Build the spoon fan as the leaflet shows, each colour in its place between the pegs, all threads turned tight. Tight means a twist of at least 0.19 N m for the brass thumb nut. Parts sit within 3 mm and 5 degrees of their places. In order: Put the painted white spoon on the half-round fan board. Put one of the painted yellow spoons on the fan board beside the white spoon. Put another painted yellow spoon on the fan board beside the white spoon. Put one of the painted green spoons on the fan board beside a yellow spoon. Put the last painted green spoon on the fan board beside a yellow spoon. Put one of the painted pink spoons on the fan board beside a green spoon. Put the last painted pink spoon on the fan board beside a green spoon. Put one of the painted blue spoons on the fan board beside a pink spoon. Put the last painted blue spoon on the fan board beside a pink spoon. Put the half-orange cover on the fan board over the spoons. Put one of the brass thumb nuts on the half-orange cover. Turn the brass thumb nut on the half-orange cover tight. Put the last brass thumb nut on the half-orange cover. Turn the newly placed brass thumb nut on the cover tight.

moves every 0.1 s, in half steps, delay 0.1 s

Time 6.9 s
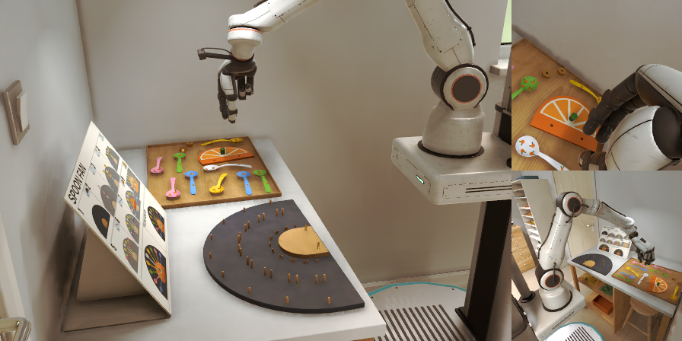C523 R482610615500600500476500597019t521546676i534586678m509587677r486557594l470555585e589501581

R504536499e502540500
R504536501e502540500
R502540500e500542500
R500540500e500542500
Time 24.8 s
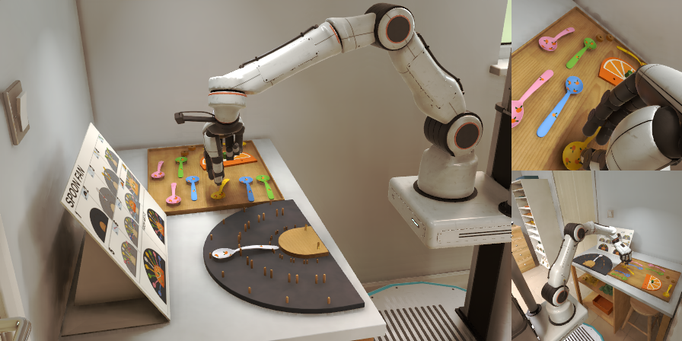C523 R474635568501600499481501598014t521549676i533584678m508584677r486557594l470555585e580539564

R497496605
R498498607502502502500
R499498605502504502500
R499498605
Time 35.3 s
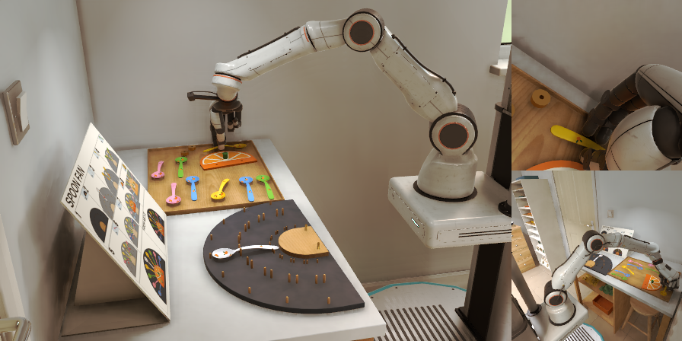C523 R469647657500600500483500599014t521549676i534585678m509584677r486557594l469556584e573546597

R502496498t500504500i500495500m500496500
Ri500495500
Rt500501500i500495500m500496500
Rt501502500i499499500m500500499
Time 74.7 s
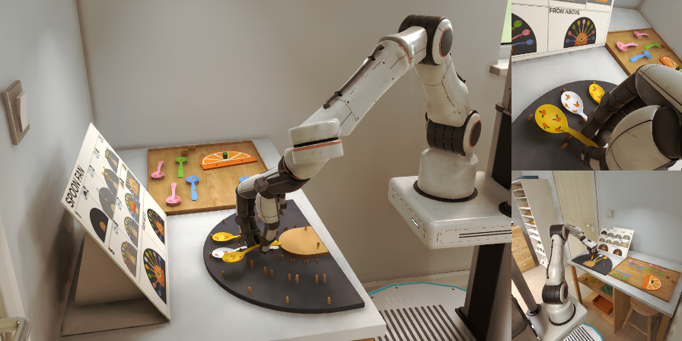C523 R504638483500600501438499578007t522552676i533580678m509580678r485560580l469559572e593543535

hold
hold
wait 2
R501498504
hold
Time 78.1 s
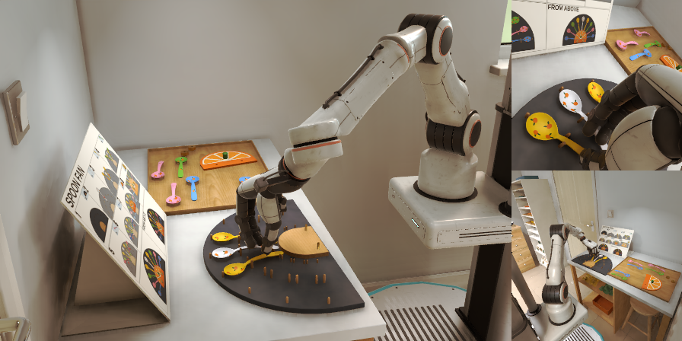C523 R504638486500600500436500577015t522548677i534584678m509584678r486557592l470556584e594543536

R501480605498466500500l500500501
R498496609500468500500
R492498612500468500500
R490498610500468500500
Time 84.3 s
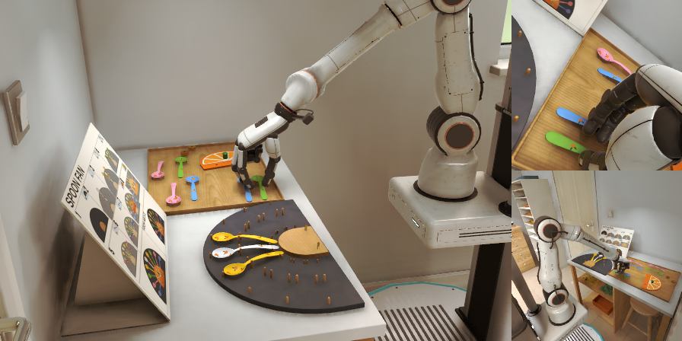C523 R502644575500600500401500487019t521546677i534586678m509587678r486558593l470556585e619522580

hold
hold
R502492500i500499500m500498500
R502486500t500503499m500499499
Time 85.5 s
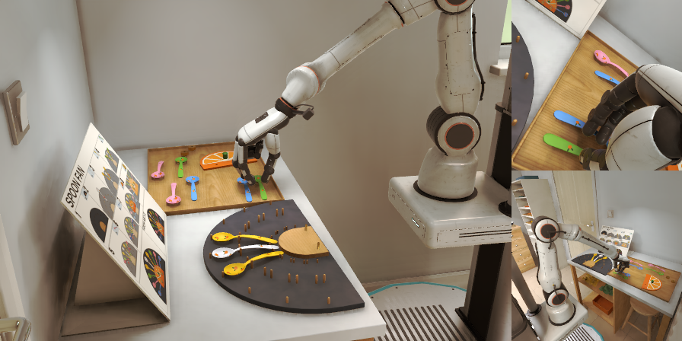C523 R502641575500600500401500488014t521549677i534585678m509584678r486557593l470556584e621521580

R510504501500502500500i500500501m500501501r500500501l500500501
R510504501500504500500t500497501m500502501
R510504501500504500500
R510506503
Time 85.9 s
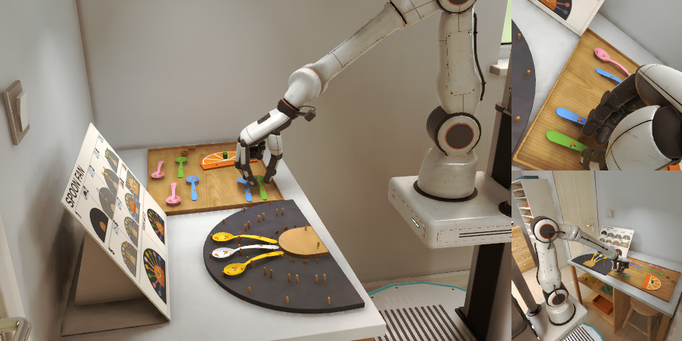C523 R503642575500600500400500490015t521548677i534584678m509585678r486557594l470556585e622521580

R506508501500502500500
R502508502
R500510500
R504506501
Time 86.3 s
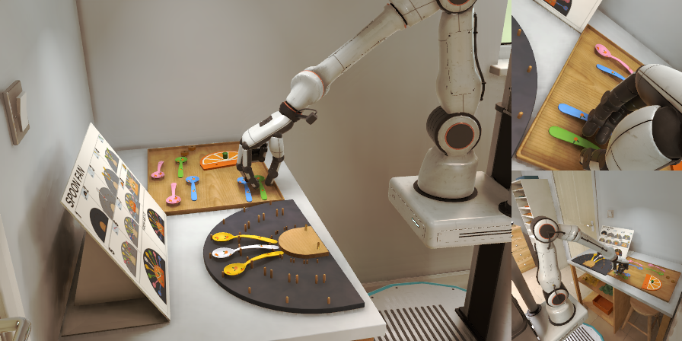C523 R504644575500600500400500491015t521548677i534584678m509585678r486557594l470556585e622521580

R510504501
R512500502
R512500502
R510500501t500498500i500503500m500502500
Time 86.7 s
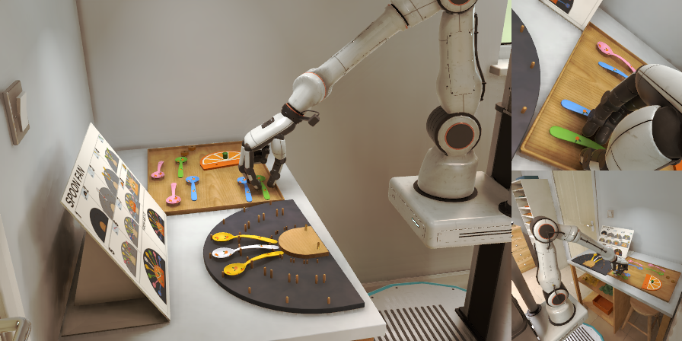C523 R506645575500600500400500491015t521549677i534584678m509585678r486557594l470556585e622521580

R504502499
R498502500t500498500i500502500
R498502500
R500504502
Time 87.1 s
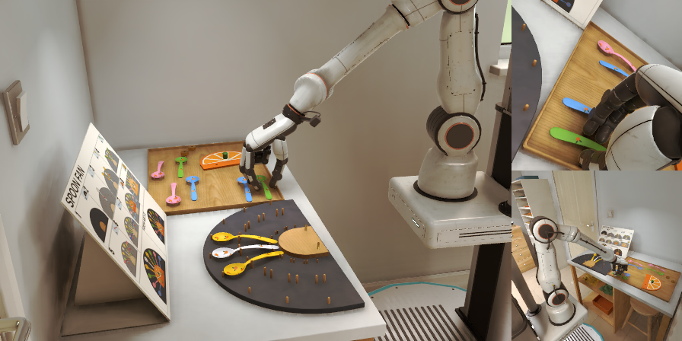C523 R507646575500600500400500491019t521546677i534587678m509587678r486557594l470556585e623521580

R502506502
R502510500
R500510500
R502498500
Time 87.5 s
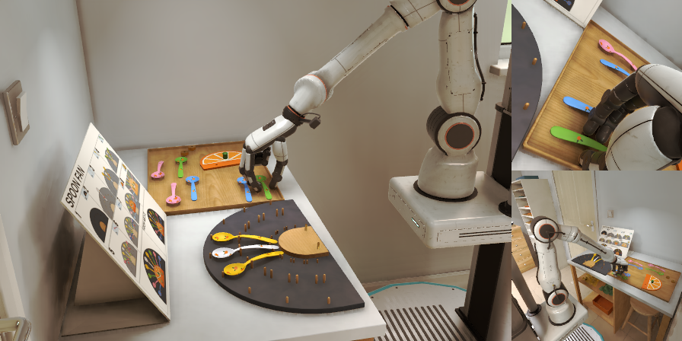C523 R507647575500600500400500491020t521546677i534587678m509587678r486557594l470556585e622521580

R502498500
hold
hold
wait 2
R500498500500492500500
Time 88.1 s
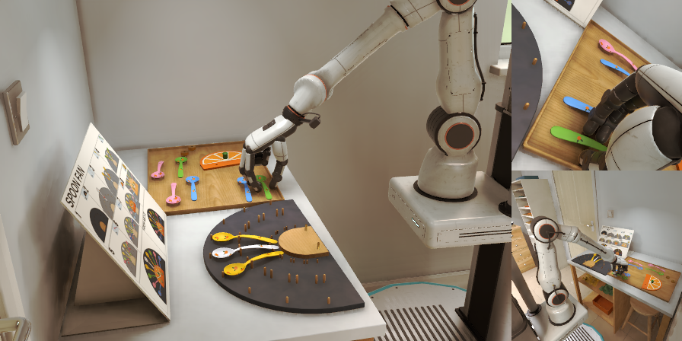C523 R507647575500600500400500491019t521546677i534587678m509587678r486557594l470556585e622521580

R498498500500486500500t500504500i500496500m500497500
Rt500506500i500494500m500494500
Ri500494500
Rt500505500i500494500m500494500
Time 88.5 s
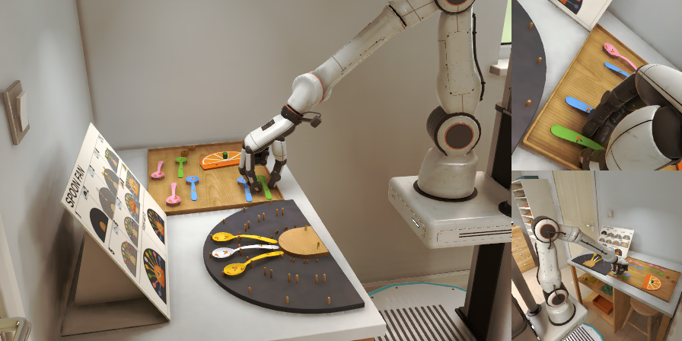C523 R506647575500600500401500485013t521550677i534583678m509584678r486557594l470556585e621521580

Rt500500499i500498500m500494500
Rt500504499i500498499m500498499
Rt501509497i499497498m499499498r500500497l500500498
Rt501513496i499495498m499498497r500500496l501500496
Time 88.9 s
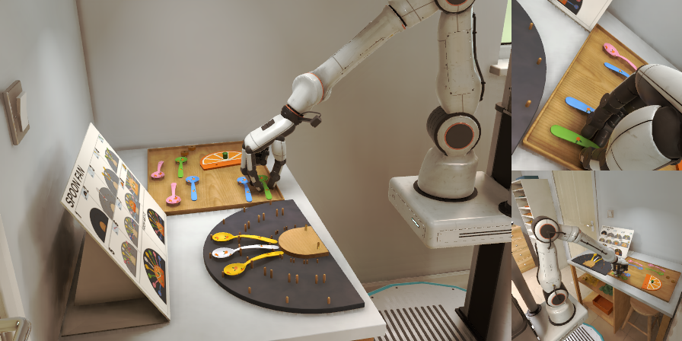C523 R506647575500600500401500485009t521550677i534580679m509579679r486557594l470556585e621521580

R500498502t501511497m500496498r500500496l501501496
R500492502i499494498m500495498r500500496l501501496
R502484500r500500496l501501496
R502476500r500501496
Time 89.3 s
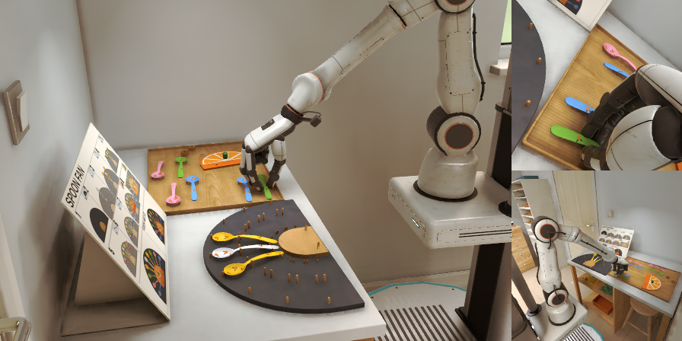C523 R506646575500600500401500485007t521552676i534580678m509581678r486557588l470556580e621521580

R499470496500496500500r500501496l500501497
R499460476500484500500
R498454450500474500500r499501496l500501497
R495466426500468500500
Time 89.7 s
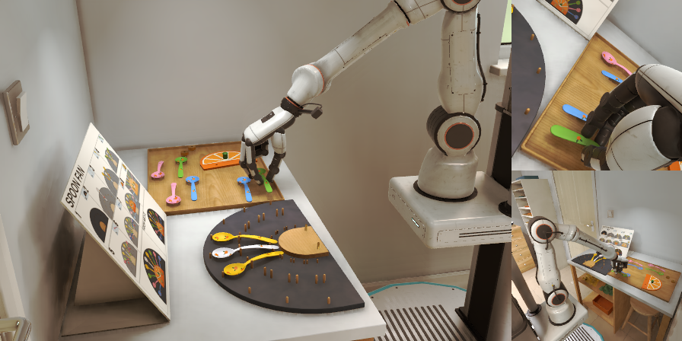C523 R506640573500600500402500480007t521552677i534580678m509581678r486558584l470558576e625521580

R494482408500464500500r499501497l500501498
R493492402498462498500
R493494400496462499500r500502499l500501499
R493498402496464501500
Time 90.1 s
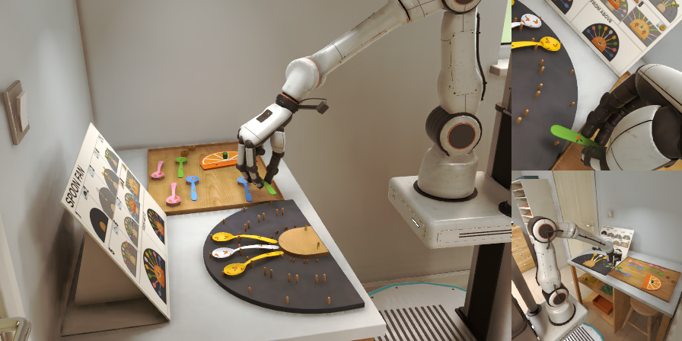C523 R505635555500600501411501455007t521552676i534580678m509581678r486559580l469559573e623521579

R493500400498464500500
R493502400498462500500
R493504402496464501500
R495508412496468501500
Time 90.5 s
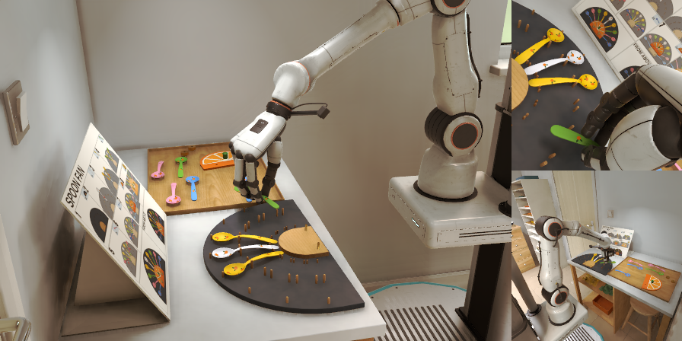C523 R503635533500600502427501432007t521552677i534580678m509581678r486560580l469560573e614523576

R496512422496470499500
R497516442496476499500
R497518464496484501500
R500512484
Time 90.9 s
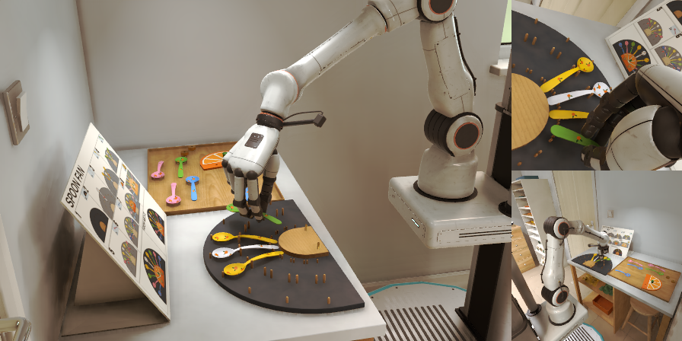C523 R502637516501600501444502417007t521552677i534580678m509581678r486560580l469560573e605526571

hold
hold
hold
hold
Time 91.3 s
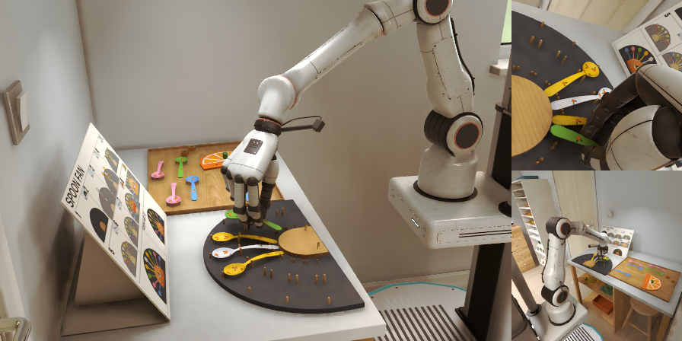C523 R502639514500600500446500416007t521552677i534580678m509581678r486560580l469560573e603526571

R498500500500498500500
R496504501
R498510500500498500500
R502514502
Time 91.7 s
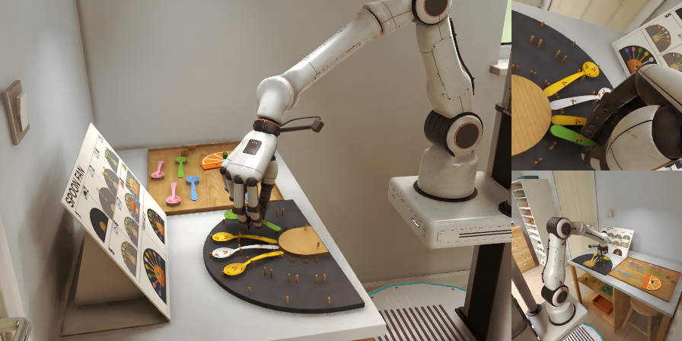C523 R502640514500600500447500415007t521552677i534580678m509581678r486560580l469560573e602527570

R502516502
R502514502
R500510502
R502506502
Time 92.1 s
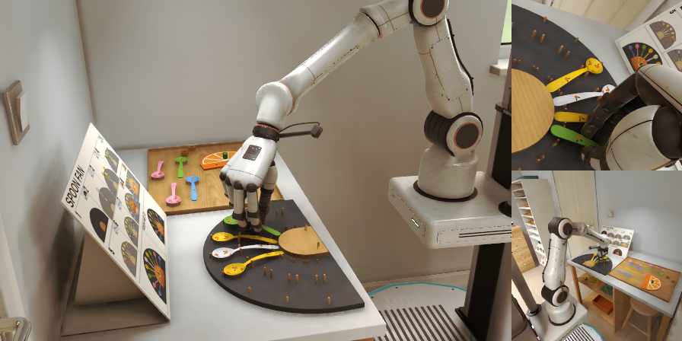C523 R502643514500600500447500415007t521552677i534580678m509581678r486560580l469560573e600527570

R502502502
hold
hold
Rt501505499i499497499m500498499
Rt500501500i500499500m500499500
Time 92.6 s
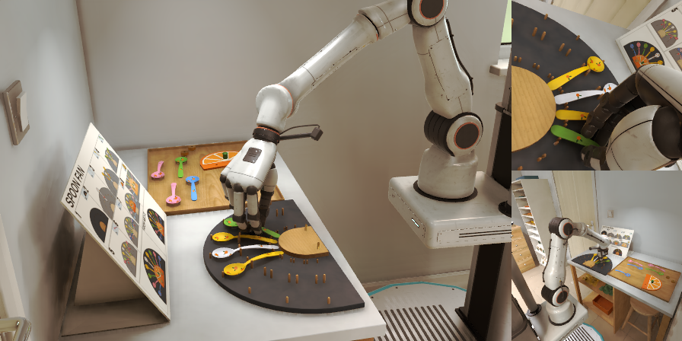C523 R501644514500600500447500415007t521552677i534580678m509581678r486560580l469560573e600528570

Rt500499500i500501500m500501500
Rt500499500i500502500m500502500
Rt500498500i500503500m500503500
hold
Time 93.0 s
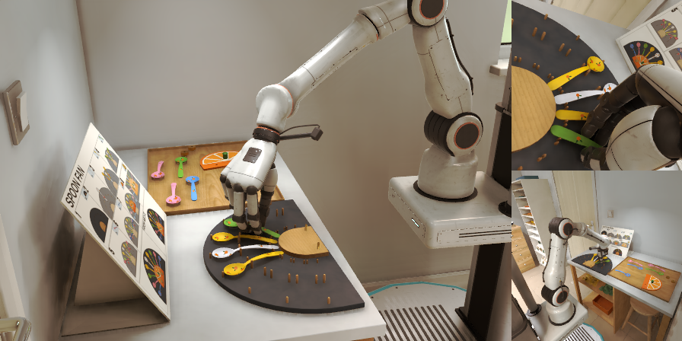C523 R502644514500600500447500415010t521550677i534582678m509582678r486560580l469560573e600528570

Ri500502500r500499502l500499502
Rm500501500l501497504
Rr500498508l501497508
Rr500499506l500499505
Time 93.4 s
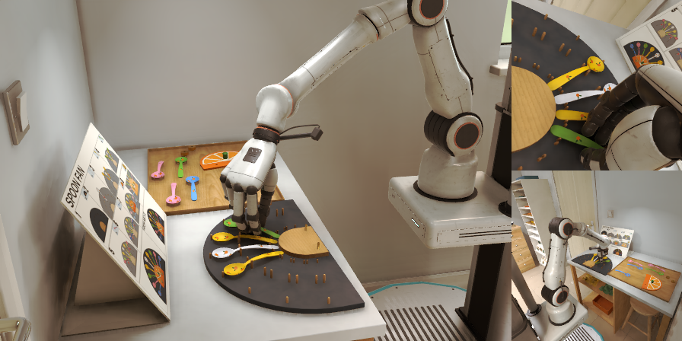C523 R502644514500600500447500415014t521549677i534584678m509584678r486559582l469558575e600528570

R502494502r500499504l500500503
R502488502r500500503l501500502
R500480502l501500502
R500474502r500500503l501500502
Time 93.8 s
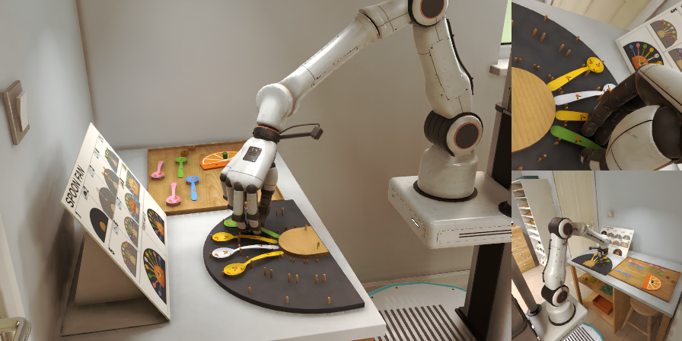C523 R502643514500600500447500415014t521549677i534585678m509585678r486558588l469556581e600527570

R492466515500506500500t500497500i500502500m500502500r500500503l500500502
R477458541500514500500
R462464567498520500500r500499502l500499502
R452482585500524500500l501499501
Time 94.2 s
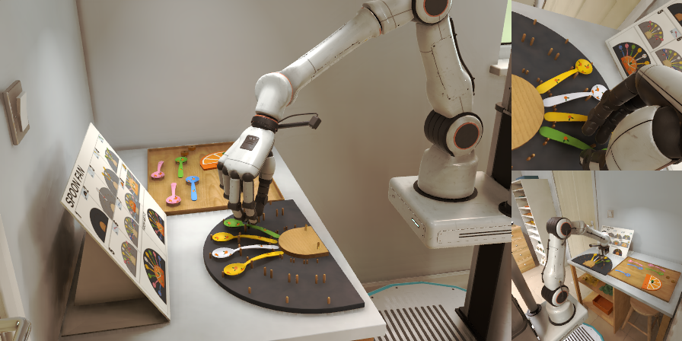C523 R499636518500600500443500418018t521547677i534586678m509586678r486558592l469556583e603526572

R443496592500526500500
R444500594500524500500
R444500594502524502500
R446500594502526502500
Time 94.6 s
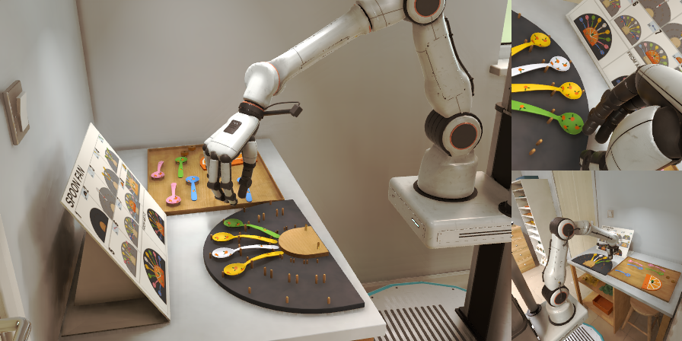C523 R487634536501600499429499430019t521546677i534586678m509587678r486557593l470555584e600527575

R444498594502526502500
R446500594502524502500
R445500592502524502500
R446500594502526502500
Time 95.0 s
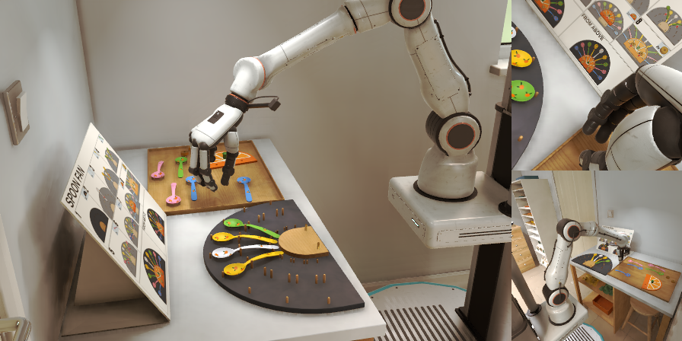C523 R474634556500600499417500444019t521546677i534586678m509587678r486557593l470555584e594530580

R446498594502526502500
R444498594502526502500
R443498592502524502500
R445498592502524502500
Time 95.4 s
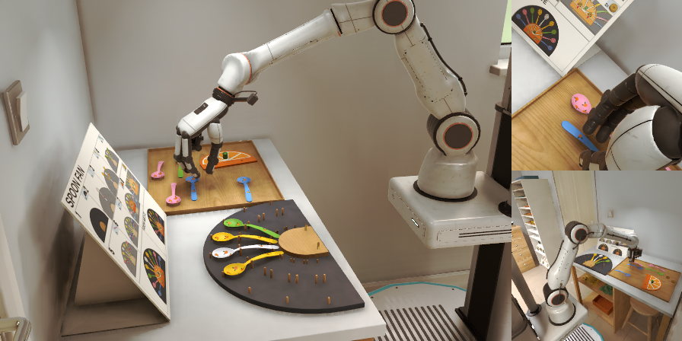C523 R460634579501600499407501463019t521546677i534586678m509587678r486557593l470555584e584536586

R445500590502524504500
R443504592502526504500
R448512585502524502500
R453520577502522502500
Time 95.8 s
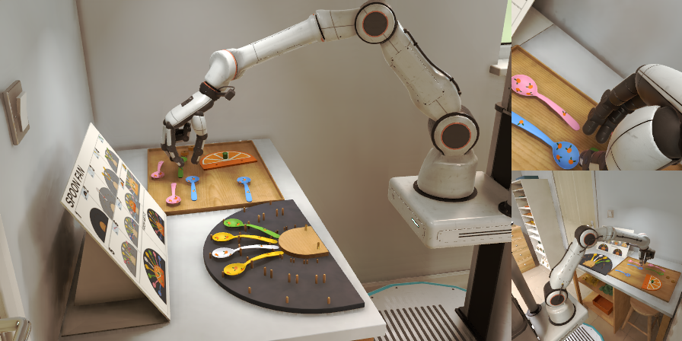C523 R449635597501600499402501479019t521546677i534586678m509587678r486557593l470555584e577541591

R462526563502518504500
R473528544502514504500
R485520524502508504500
hold
